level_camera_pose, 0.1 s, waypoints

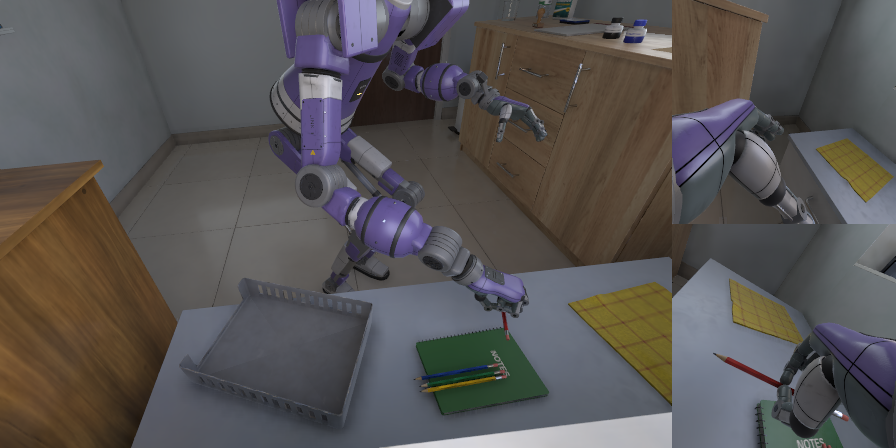R 322 592 451, 24 97 -9, 92 -26 -30, 0, tips 18 36 106, 20 53 108, 6 44 64, -10 42 57. L 503 384 899, 0 64 -77, -100 6 5, 96, tips 15 12 123, 21 -106 124, 4 -106 125, -13 -107 122. Camera 657, -4 59 81, 100 7 0
R581648363524597491592474470000t500500500i500500500m500500500r500500500 L626596475500564423400506505096t500500500i500500500m500500500r500500500

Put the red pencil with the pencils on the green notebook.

R571645356530591471572459444001t501502499i500498499r500499501
